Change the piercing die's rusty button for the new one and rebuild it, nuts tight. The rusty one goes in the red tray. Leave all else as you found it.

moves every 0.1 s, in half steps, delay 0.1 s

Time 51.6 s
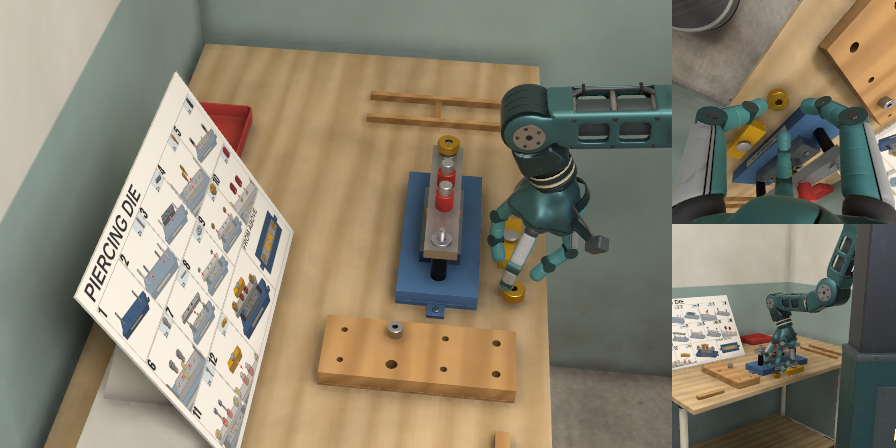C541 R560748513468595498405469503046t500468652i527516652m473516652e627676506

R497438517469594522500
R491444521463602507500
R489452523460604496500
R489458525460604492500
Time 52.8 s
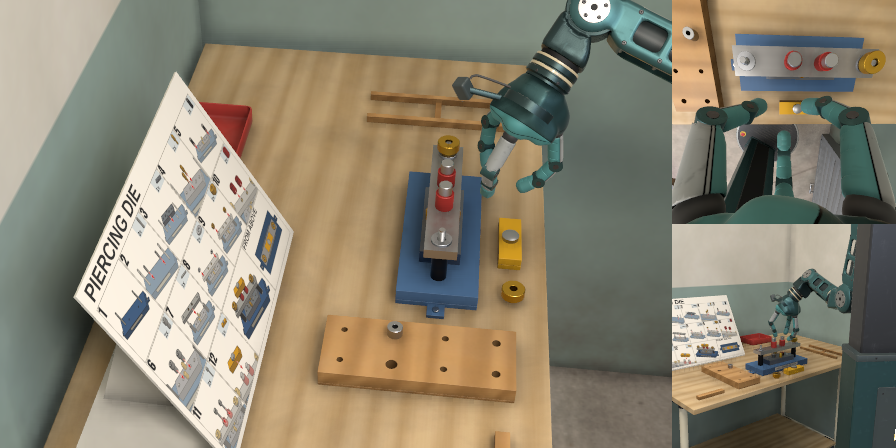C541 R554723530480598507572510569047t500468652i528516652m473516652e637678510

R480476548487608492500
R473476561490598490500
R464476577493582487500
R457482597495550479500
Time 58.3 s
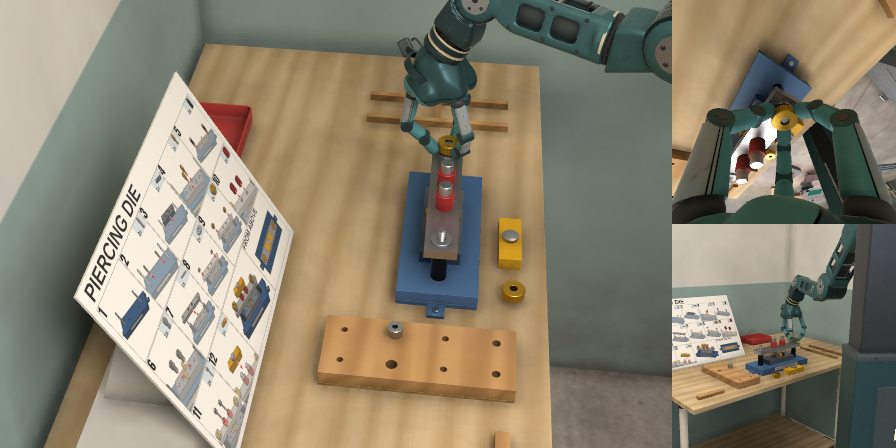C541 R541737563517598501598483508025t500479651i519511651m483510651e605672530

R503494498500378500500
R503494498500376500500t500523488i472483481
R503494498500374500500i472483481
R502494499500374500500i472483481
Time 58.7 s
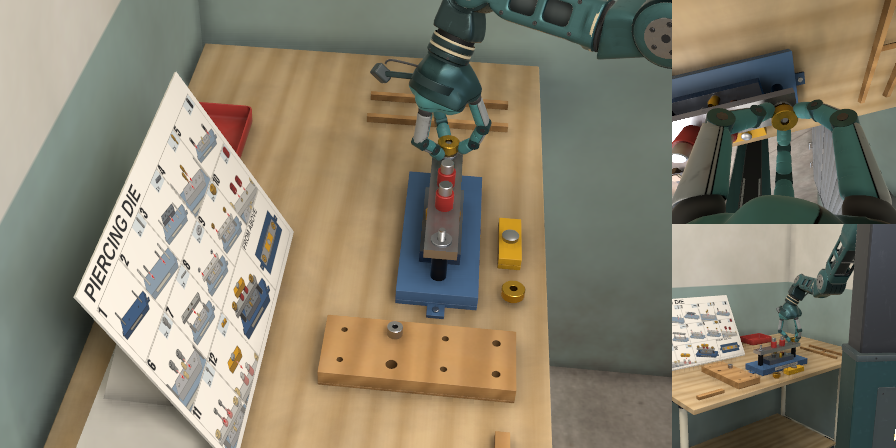C541 R541737563510598515556482581025t500479651i519511651m483510651e601668534

R502494499499376498500i472483480
R503494500500376500500i472483480
R503494500500374500500i472482480
R503494500502374499500i473482480
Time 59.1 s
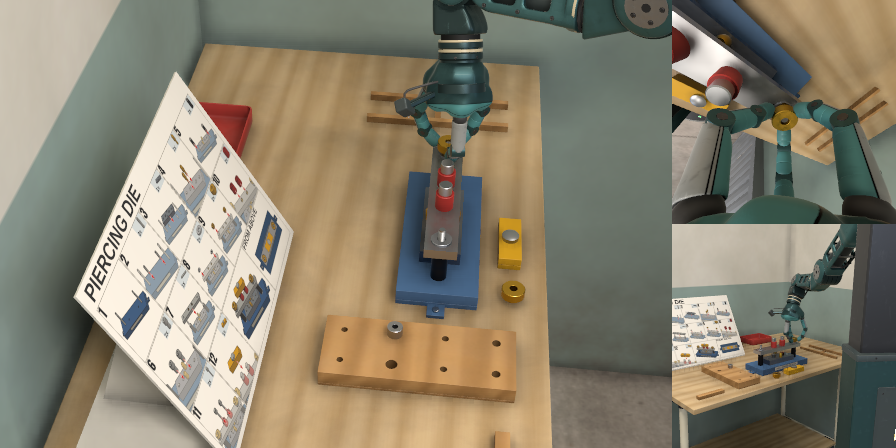C541 R541737563494598517472482594025t500479651i519511651m483510651e594659538

R503494500502376499500i473482480
R500494500500376500500i472482480
R500494500500376500500i472482480
R500494500502376499500i473482480
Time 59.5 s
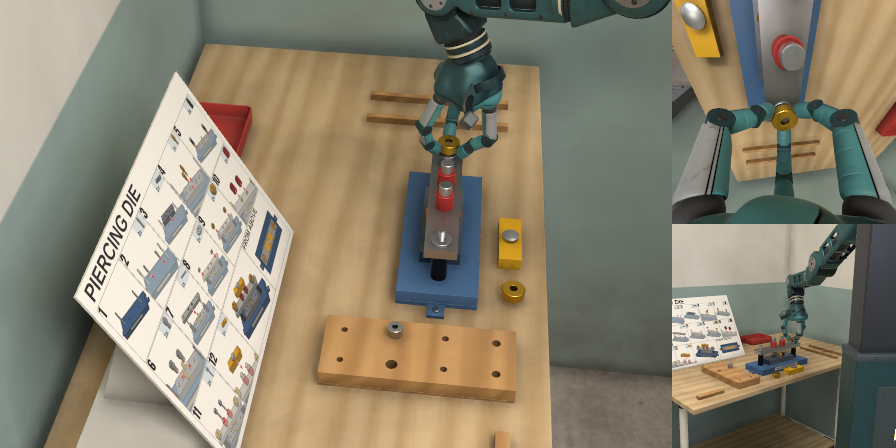C541 R541737563483598506409482537025t500479651i519511651m483510651e590654537

R500494500503374500500i473482480
R500494500501374502500i473482480
R500494500501374502500i473482480
R499494498501374502500i473482480
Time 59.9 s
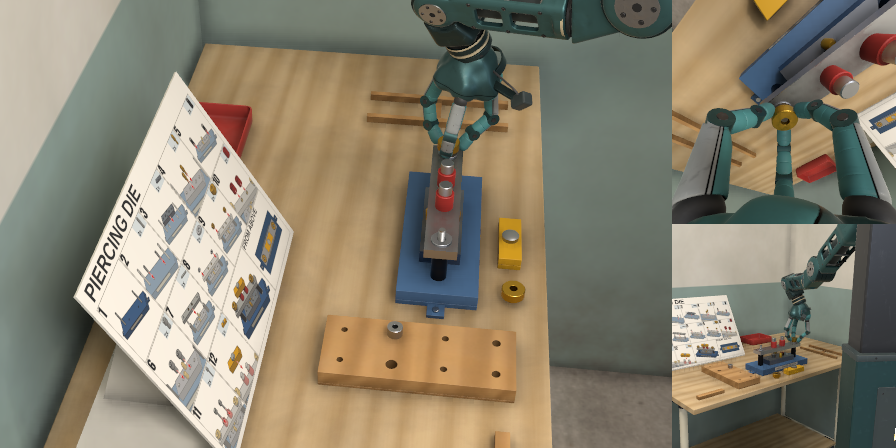C541 R541737564486598489420482443025t500479651i519511651m482510651e593661532

R499494498501374502500i473482480
R499494498501374502500i473482480m527484480
R499494498501376502500i473482480m527484480
R499494498501376502500t500517491i479486486m521487486
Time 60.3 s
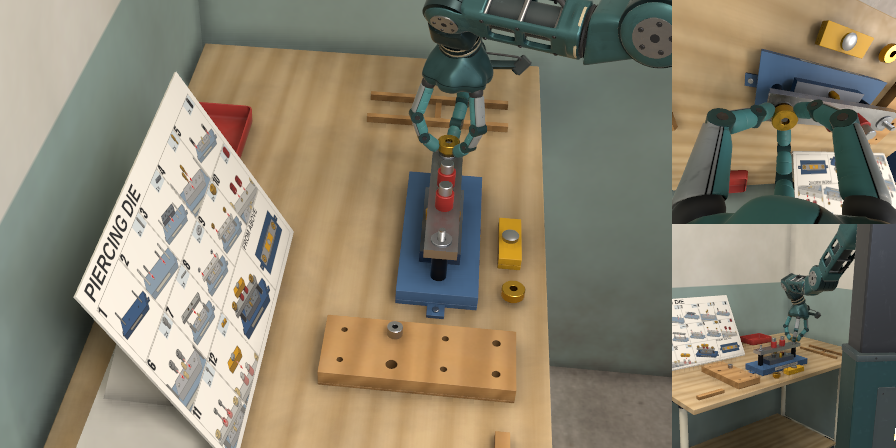C541 R541737564498598482483482403025t500479651i519511651m482510651e598668528

R500494497500374503500t500506497i492495496m508495496
R500494497501390504500t500499500i501500500m499500500
R502494499501474504500t500499500
R504494499500564503500t500499500i501501500m499500500
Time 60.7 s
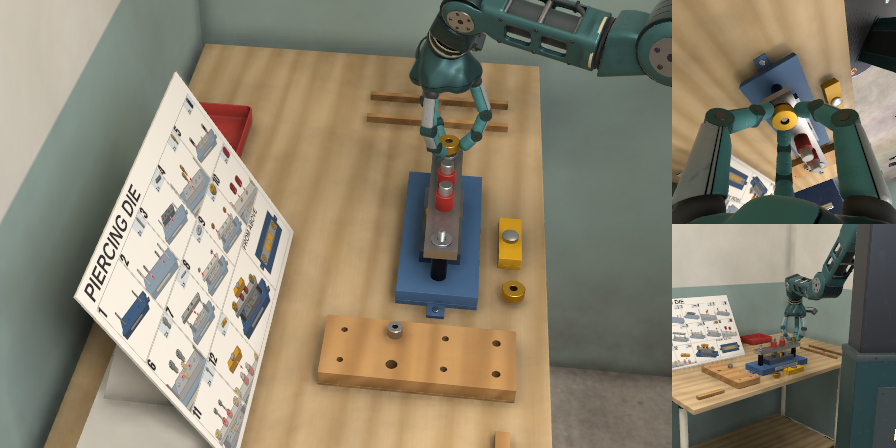C541 R541736564508598485543483411030t500477652i520512652m480512652e603672527

R503496500500614503500t500498500i502501500m499500500
R502498503498624501500t500495500i505503500m495503500
R501500502500626500500t500492500i506503500m493504499
R503500500500626500500t500494501i505503501m494504500
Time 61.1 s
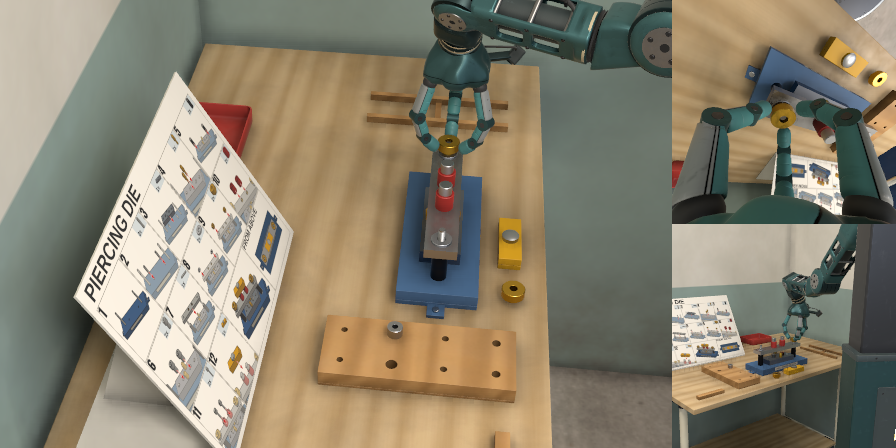C541 R541735564491598485452482414042t500470652i525514652m475515652e598667529

R502500499500624500500
R502498499499624498500m499501501
R500498497499624498500
R500498497499624498500
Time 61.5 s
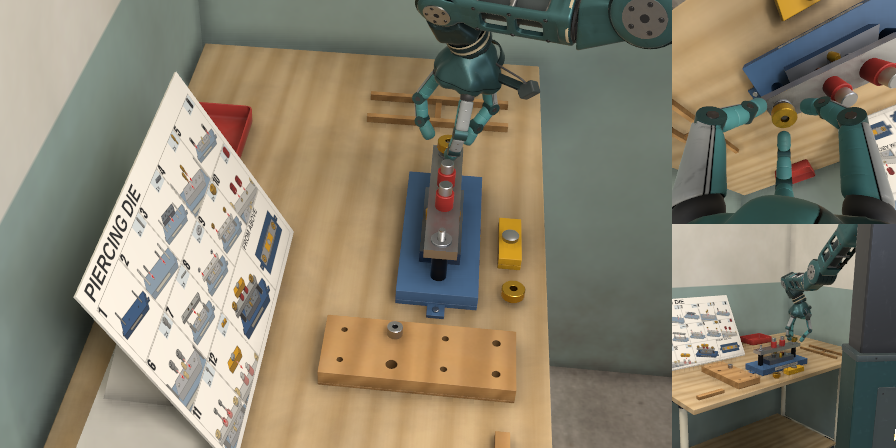C541 R541735564483598495406482472047t500468653i527515653m472516652e592659533

R499500498500624500500
R500498500500624500500
R500498500498624501500
R500500500498624501500
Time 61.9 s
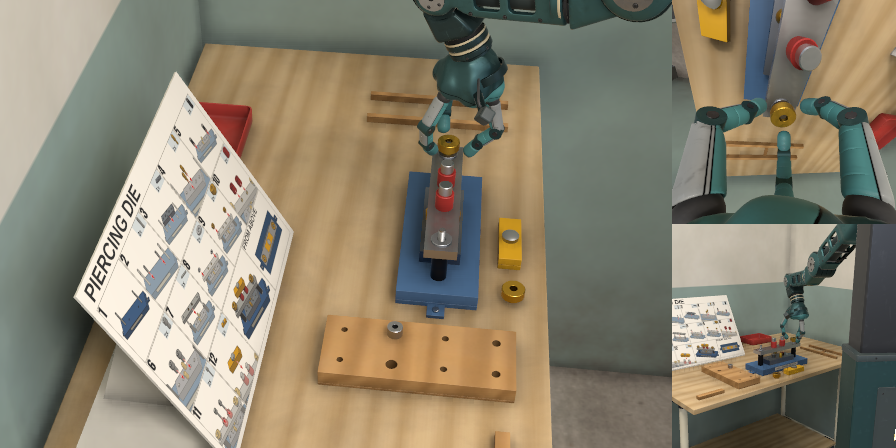C541 R541735564485598510419482556047t500468653i527515653m472516653e590655537

R499500498498624501500
R500500500497626500500
R498500501498624501500
R498500501500624500500
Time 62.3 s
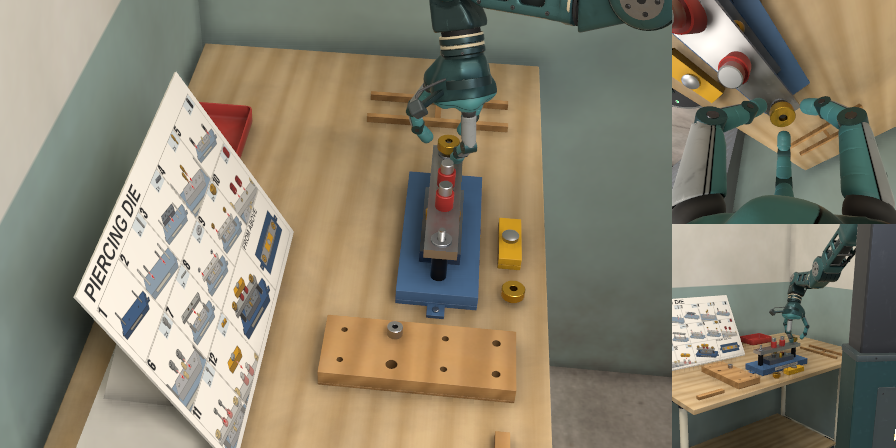C541 R541735564499598518493482598047t500468653i527515653m472516653e595661537

R500502500500624500500
R500500500498626501500
R499502498498626501500
R499502498500624500500t500503500i497499500m503498500
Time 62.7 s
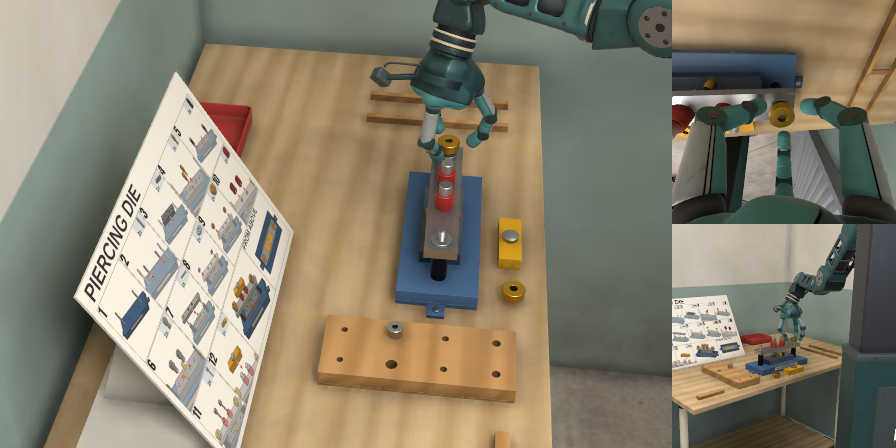C541 R541735564513598511573483566047t500468653i527515653m472516653e602668534

R499504498500624500500t500509500i493496500m508496500
R499504498501616502500t500512500i490494500m511494500
R497502500501574502500t500503499i495497499m504497499
R499502498501528502500t500511495i486492493m514492493
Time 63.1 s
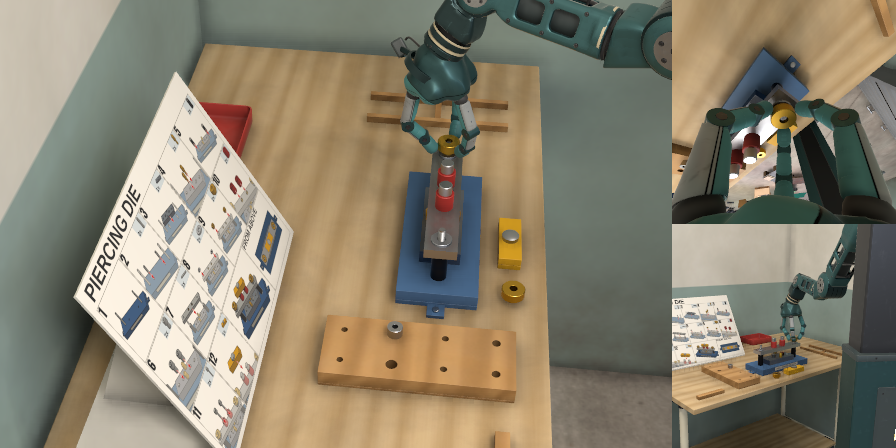C541 R541736563517599499598483497030t500476652i520512653m480511652e605672530

Rt500520490i475486484m523486485
R500500500500500500500t500521489i473484482m526485483
Rt500520490i474485483
Rt500520490i474485483
R502498499502492499500m525486484
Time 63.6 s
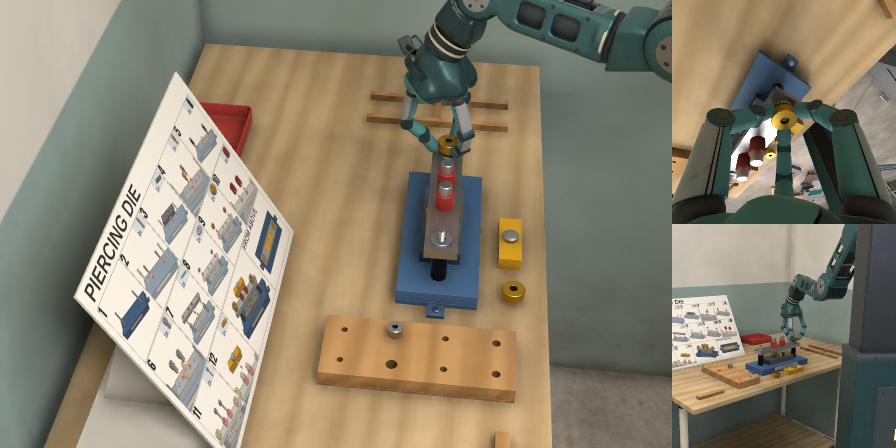C541 R541736563517599499599483497026t500479651i518511651m482510651e606673530

R502498499502450499500t500518491i476486485m523487486
R502498496500406497500t500516493i478487487m521488488
R503498498499380498500
R503498498499376498500t500515493i479488488m519489489
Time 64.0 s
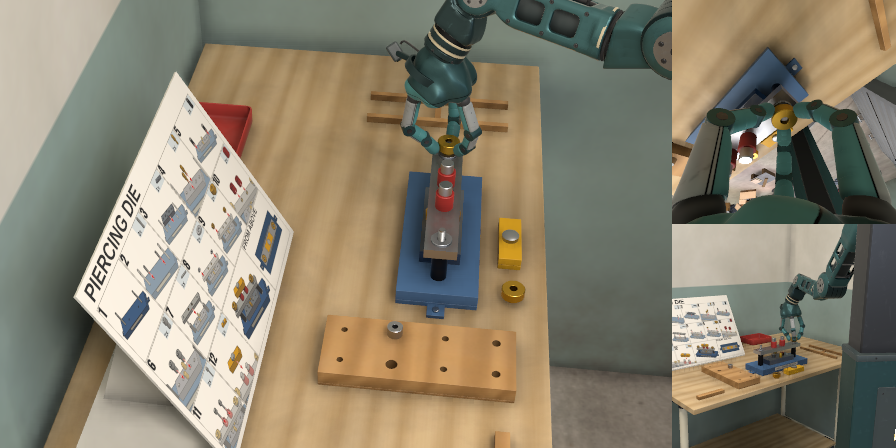C541 R541736563516598508590482539026t500479651i519511652m482510651e603670532

R503498498500374500500
R503498498500376500500t500514494i480488489m518490490
R503498500499376498500i480488489
R503498500499374498500i480488489
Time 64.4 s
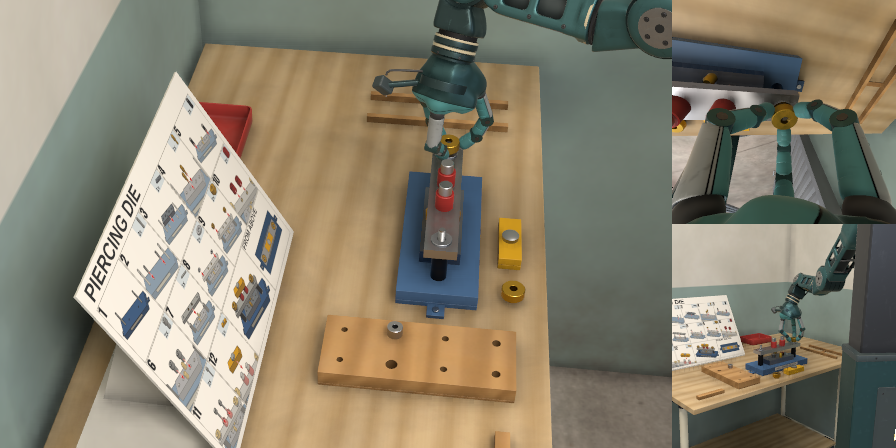C541 R541736563504598517526482595026t500478651i519511652m482510651e598663536

R503498500500376500500
R503498500500376500500t500513494i481488489m517490491
R501498502500376500500
R501498502502374499500
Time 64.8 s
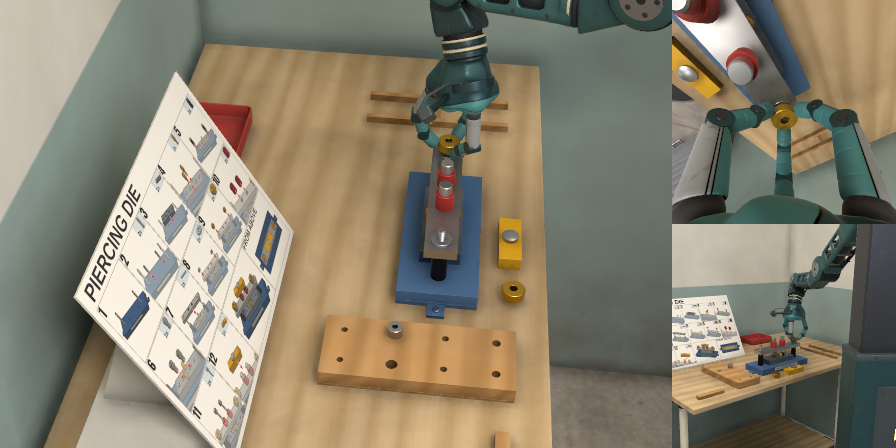C541 R541736563489598514442482580026t500478651i519511652m482510651e591656538

R500498500502376499500
R500498500502376499500
R498498501500376500500
R498498501500374500500
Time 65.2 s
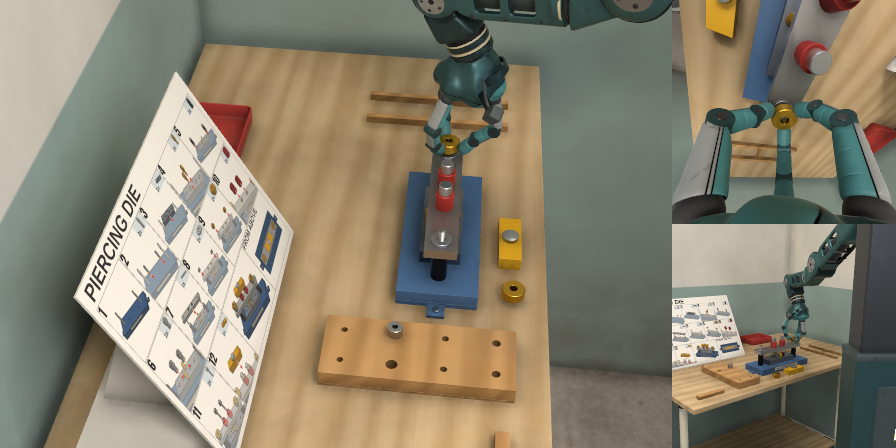C541 R541736563482598501402482505026t500479651i519511652m482511652e590657534

R498498501501374502500
R497500500501374502500
R497500500501376502500
R499498498501376502500
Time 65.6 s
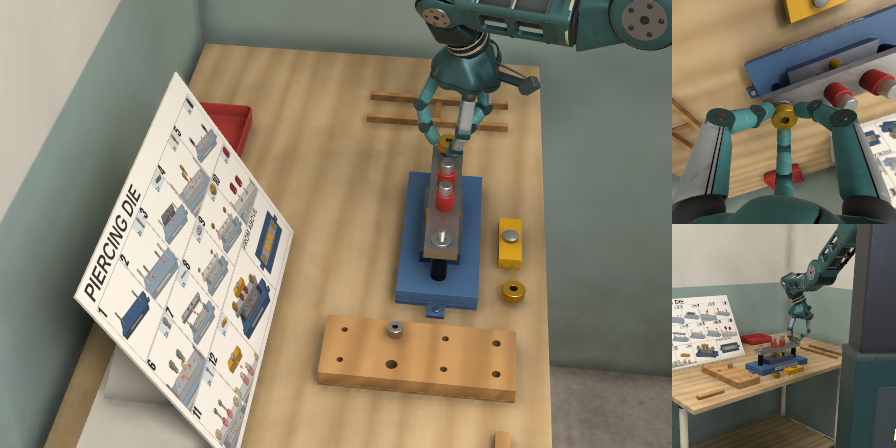C541 R541736564489598486434482427026t500479651i519511652m482511652e595664530

R498500497501374502500
R498500497501374502500t500510496i486491492m513493493
R498500497500374503500t500503499i495497498m505497498
R500498497500392503500t500499500i501500500m499500500
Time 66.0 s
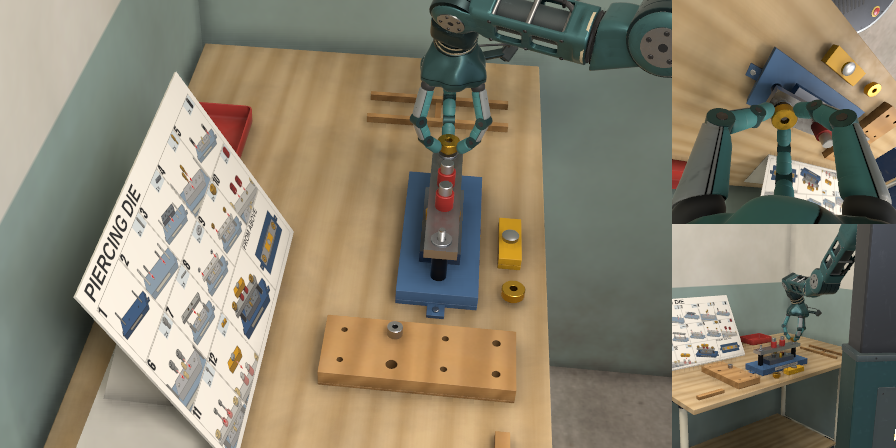C541 R541736564504598483516482403027t500478651i519511652m481511652e601671528

R502498499500474503500t500499500i501501500
R503498500500564503500t500499500i502501500m499501500
R503498500500614503500t500498500i502501500m499501500
R501496502500626503500t500494500i506503500m495503500
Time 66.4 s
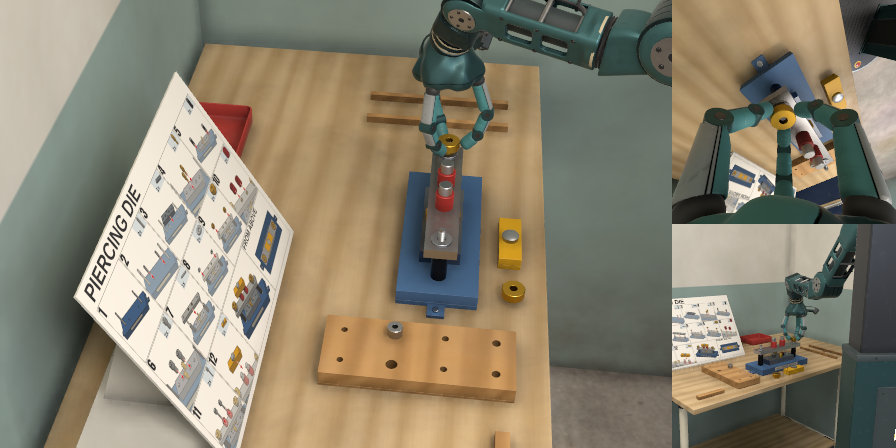C541 R541735564503598483517483403032t500476652i520512652m479512652e601670528

R501496502500626500500t500492500i506504500m493504500
R500498500499624498500t500495500
R499500498499624498500m497502500
R502500499500624500500
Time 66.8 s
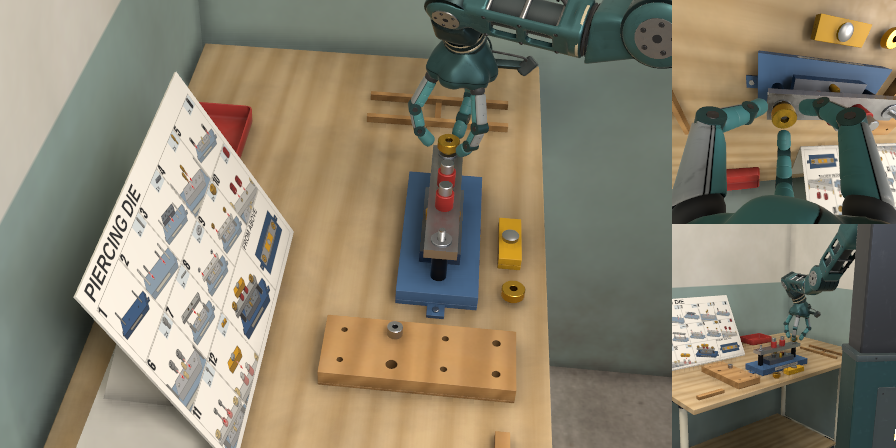C541 R541735564487598488427482434046t500469652i527515652m472516652e594663531

R502500499500626500500
R502500499499624498500
R499498498499624498500i501500500
R500498497500624500500
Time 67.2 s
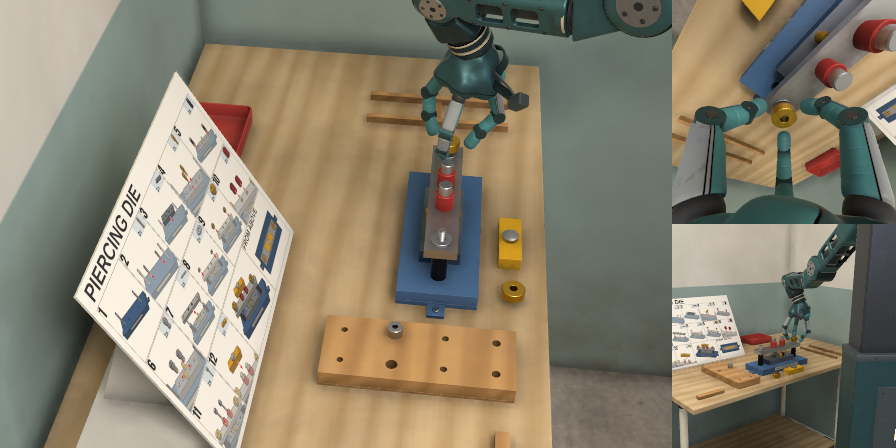C541 R541735563483598503403482516047t500469652i527516652m472516652e590655535

R500498500500624500500
R500500500498624501500
R497500500498626501500
R500500500498624501500
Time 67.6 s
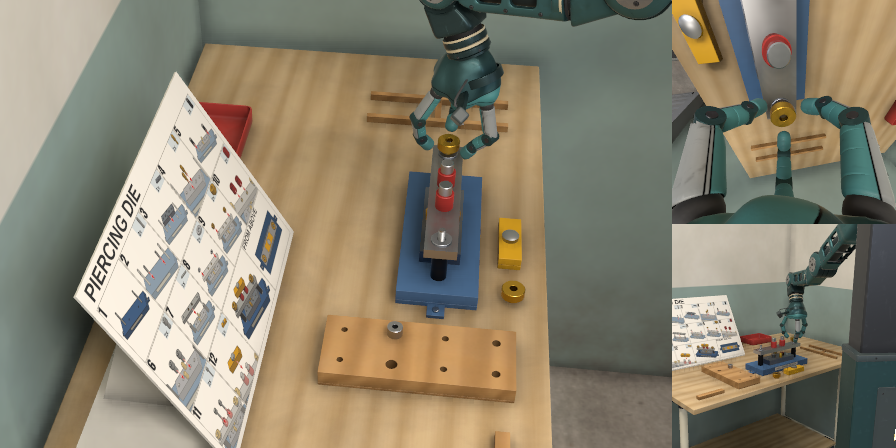C541 R541735563491598516451482585047t500469652i527516652m472516652e592657538

R498498501500624500500
R500502500500624500500
R498502501498626501500
R498502501498626501500
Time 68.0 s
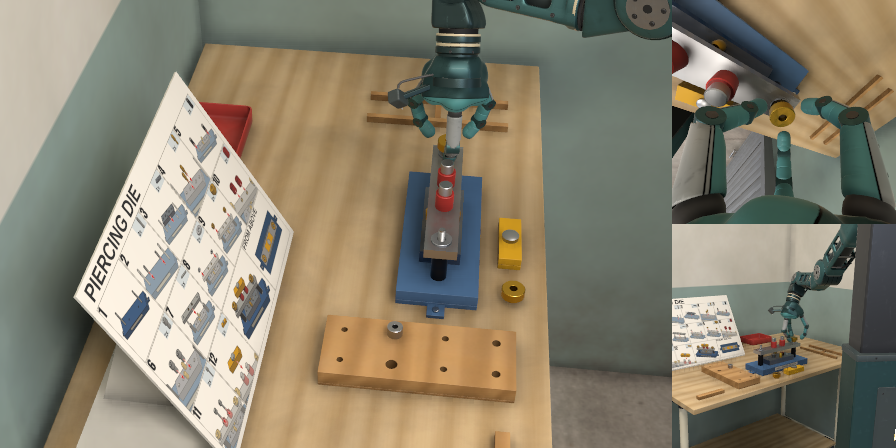C541 R541735564505598517525482595047t500469652i527516652m472516652e599665536

R498500501500624500500
R499502498501624502500t500501500i498499500m502499500
R499504498501624502500t500507500i493496500m507496500
R500504497501616502500t500511500i490494500m510494500
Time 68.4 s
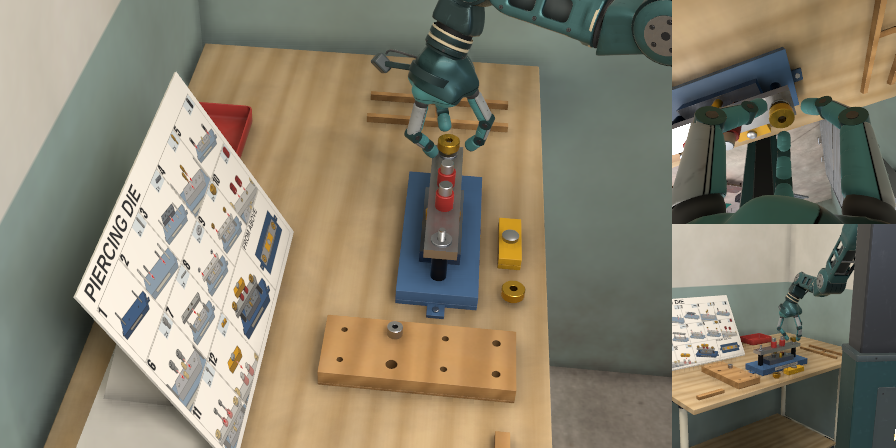C541 R541735564517598505594482529043t500471652i525515652m474515652e604671532

R499502498501576502500t500511500i490494500m510494500
Rt500502500i497498499m504498499
R500502500500504500500t500505497i492495495m508495495
Rt500511494i484491491m515491491
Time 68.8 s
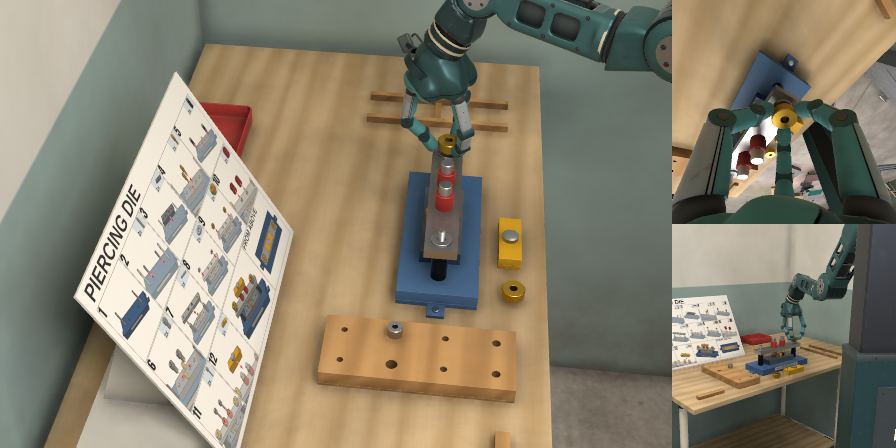C541 R541735563517599500599483496029t500477653i520512653m481511653e605673530

R500500500t500514493i481489489m517490490
R500498500500492500500t500508496i488493494m511494494
R502498499502450499500
R502498496502404499500
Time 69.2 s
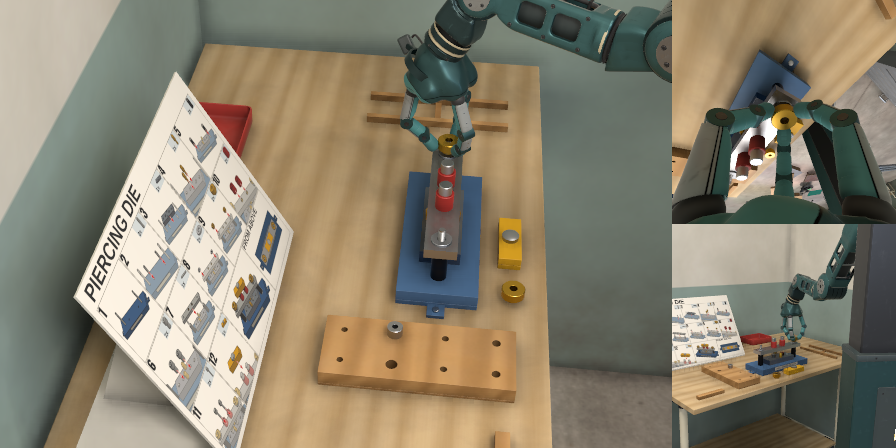C541 R541736563517599500599483501027t500478651i519511651m482511651e605672530

R502498496499380498500t500508497m510494495
R503498498497376500500t500510496i487492493m512493494
R502498499500376500500t500511496i484490492m514492493
R502498499500376500500t500513494i483489490m516491491
